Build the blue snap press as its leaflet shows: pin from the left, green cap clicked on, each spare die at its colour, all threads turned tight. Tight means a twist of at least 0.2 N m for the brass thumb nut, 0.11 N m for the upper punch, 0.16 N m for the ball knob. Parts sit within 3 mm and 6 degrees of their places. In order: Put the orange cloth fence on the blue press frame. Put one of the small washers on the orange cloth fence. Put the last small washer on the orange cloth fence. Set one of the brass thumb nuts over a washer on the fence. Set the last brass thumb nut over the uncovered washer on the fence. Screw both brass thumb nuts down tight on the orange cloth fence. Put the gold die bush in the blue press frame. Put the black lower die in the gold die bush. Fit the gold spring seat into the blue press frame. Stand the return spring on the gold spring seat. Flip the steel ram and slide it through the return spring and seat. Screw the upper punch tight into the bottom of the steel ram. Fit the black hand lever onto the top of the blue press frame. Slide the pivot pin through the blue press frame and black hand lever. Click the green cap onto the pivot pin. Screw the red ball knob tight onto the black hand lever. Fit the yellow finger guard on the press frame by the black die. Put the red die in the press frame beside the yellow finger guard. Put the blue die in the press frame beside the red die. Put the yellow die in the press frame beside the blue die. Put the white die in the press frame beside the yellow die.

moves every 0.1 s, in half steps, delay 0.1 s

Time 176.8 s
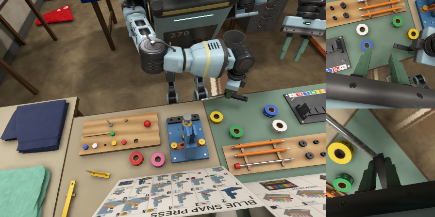C557 R560669367500600501539499592018e483606367 L600618366481585451407500536033e663592446

R502526501
R502516501
R500504500
hold
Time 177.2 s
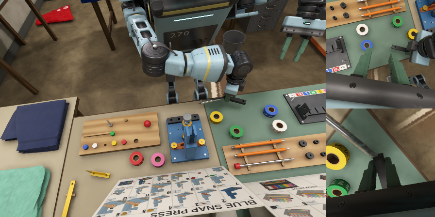C557 R560674367500600500539499592018e484608367 L600618366481585451407500536033e663592446

hold
R500498500
hold
hold
R498498499
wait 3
R501516496
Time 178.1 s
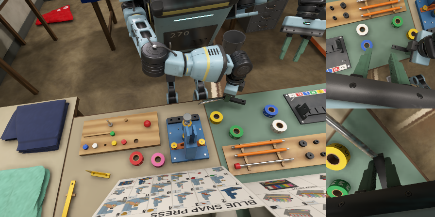C557 R560674367500600500540499592018e483608367 L600618366481585451407500536033e663592446

R500536492499498502500
R501544490
R500538492
R501530496
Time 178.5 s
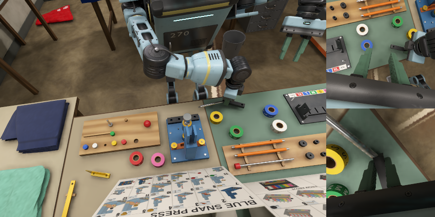C557 R560681365499600500539500592018e484612368 L600618366481585451407500536033e663592446

R500522500
R500512500
hold
hold
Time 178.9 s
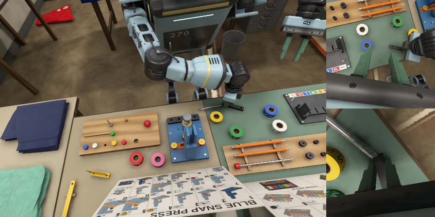C557 R560684365499600500539500592018e485614368 L600618366481585451407500536033e663592446

R500510500498500499518
hold
hold
hold
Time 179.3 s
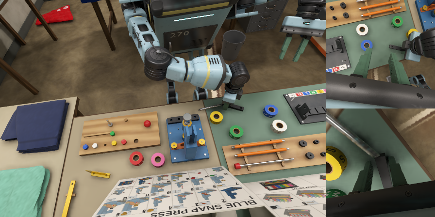C557 R560684364499600500539501592035e485614368 L600618366481585451407500536033e663592446

hold
hold
hold
R500478506502500499500 L490522497505490504506
R495448503501506496540 L477544494512478508500
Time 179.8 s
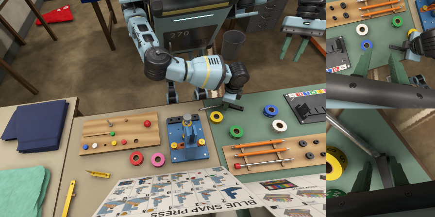C557 R560683365500600500539500592036e484613368 L599620366481585452406498533038e663592445

R474428481499528487540 L463562492522464512500
R452426462501552480540 L457574490527454516500
R440432453505562474540 L457578490527448516500
R442442455508564471529 L460572493527444514500e474488437
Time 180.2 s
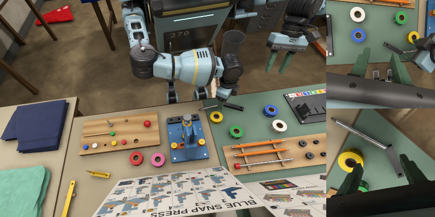C557 R552668358513599499566492575086e468606364 L590635364486592463401485500039e659590433

R447450459512564472500 L464568494528444512500e470488436
R448452461514564473500 L464564494526444511500e467494437
R450454462518562472500 L464566494525442509500
R454458463520560470500e414502512 L464564494524442504500
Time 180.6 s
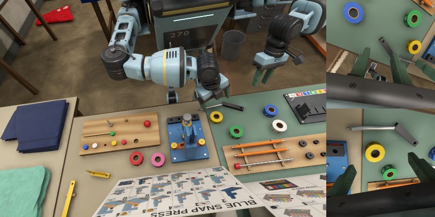C557 R540657349533594498589470534100e446606364 L583650363491597477412481456039e651589418

R456456463522560471500 L463564492524442502500
R456456465526558472500 L463568492522440502500
R456458465529556470500 L460574493521442499500
R456458465531556471500 L458574493519446497500e441524436
